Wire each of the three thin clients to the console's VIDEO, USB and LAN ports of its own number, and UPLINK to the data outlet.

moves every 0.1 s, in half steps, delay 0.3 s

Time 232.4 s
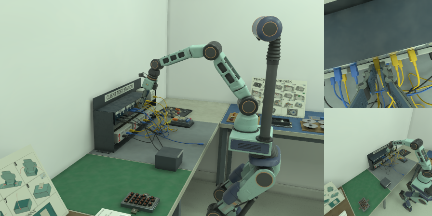C515 R468632745464593513533500594013e569542699

R501498498
R508486497
R517474493
R531468489500506500500
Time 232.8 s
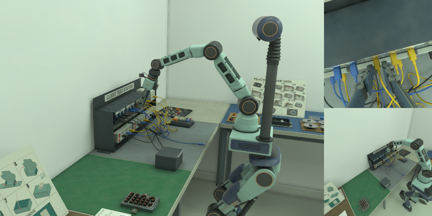C515 R469632745464593513533500594022e570541699

R542468484500516500503
R558470478501532498500
R571476471499548497500
R576490467499558497500
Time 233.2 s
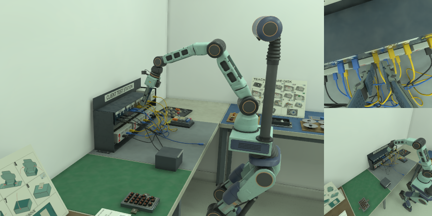C515 R474627743464592514537500593022e574538697

R578502466501564498500
R573510468501566498500
R570514469501566498500
R565520470501566498500e511498465
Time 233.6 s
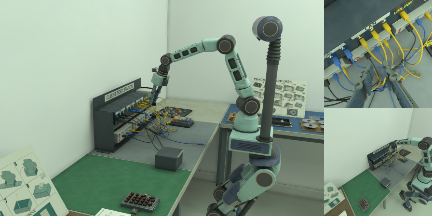C515 R489623737472593525567500574025e585532689

R563524470501566498500
R560526470501566498500
R557526473498564499500
R555528472498564499500
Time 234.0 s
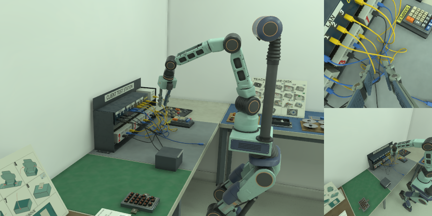C515 R504626730487593535594501534025e592530682

R554530474501566498500
R552530473501566498500
R552530473500564500500
R553534471500564500500
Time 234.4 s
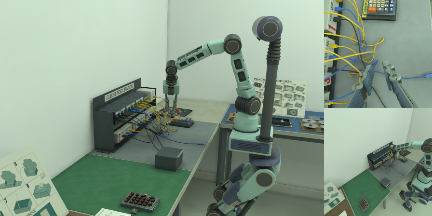C515 R516632724505593537599501487025e591531676

R553536471498564499500
R551536470498564499500
R552536473500564500500
R554540469501564498500e483512480
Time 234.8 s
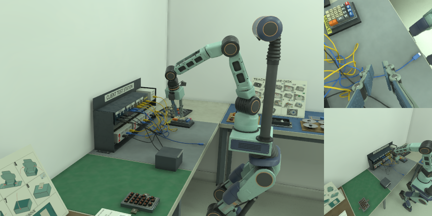C515 R529640717523593529578500437025e586534671

R554542469500564500500
R555546468500564500500
R559550468498564499500
R558554467498558499500
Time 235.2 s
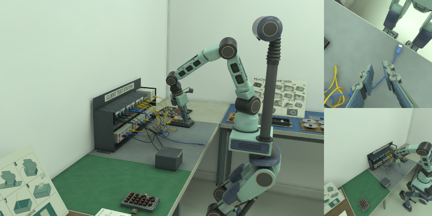C515 R539647712533593517545501411025e584535668

R555554468500552500500
R542544475500538500500
R526532484500524500500
R511516492500510500500
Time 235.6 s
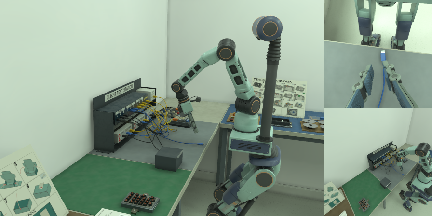C515 R551659705538593500501500400025e581537667

R504504497
hold
hold
R500510500
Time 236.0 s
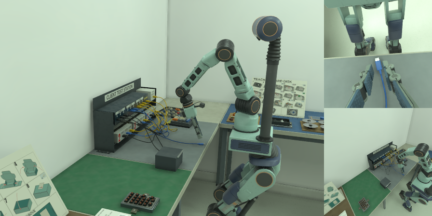C515 R556665702537593495485500401025e580538666

R499522502
R499534502
R499538502
R499534502
R500524500
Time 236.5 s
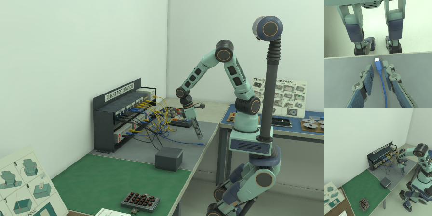C515 R556667702537593495485500401025e578539665

R500520500
R500516500
R500510500
R500504500500500500475
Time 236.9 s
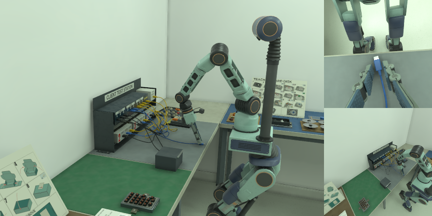C515 R556674702538593495486500401025e572543665

hold
hold
hold
hold
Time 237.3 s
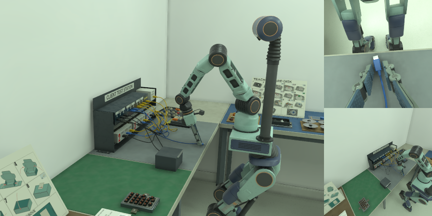C515 R556676702537593495485500401024e570544664

hold
hold
hold
R498486499
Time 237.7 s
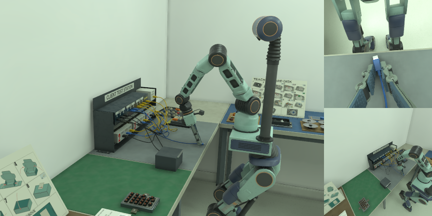C515 R556676702537593495485500401015e570544664

R496470498499496502500
R491452500500488500500
R483440502500476500500
R470432502500460500500
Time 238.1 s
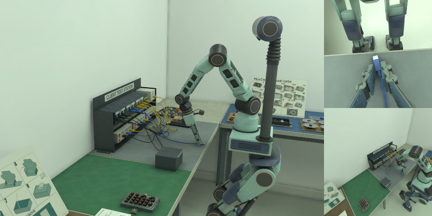C515 R556675702537593495485500401015e571544665

R455426504501448498500
R446432504501440498500
R439440505499438497500
R437448504499436497500
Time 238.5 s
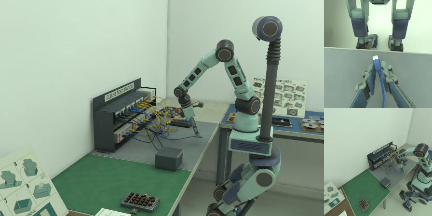C515 R552662702537593501503500400015e580538665

R437456504500436500500
R436460505500434500500
R436466505500436500500
R435470504500436500500
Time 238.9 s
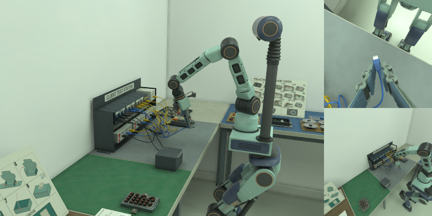C515 R540649703534592518547500412015e585535665

R436472503499438502500
R436474505499438502500
R436476505500436500500
R433478504502436501500
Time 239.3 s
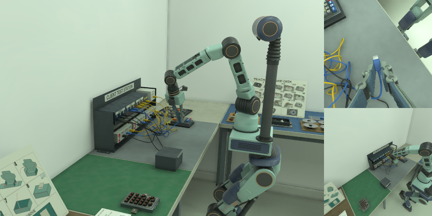C515 R526641704522592532583499444015e587535666

R433480504501436503500
R433480504499436502500
R432482505500436500500
R430486504500436500500
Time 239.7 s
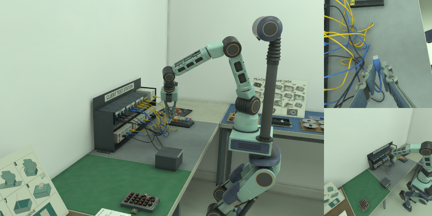C515 R512636705505592538599499488015e588534668

R426486504499436502500
R425488506499436502500
R422490507499436502500
R415492508499436502500
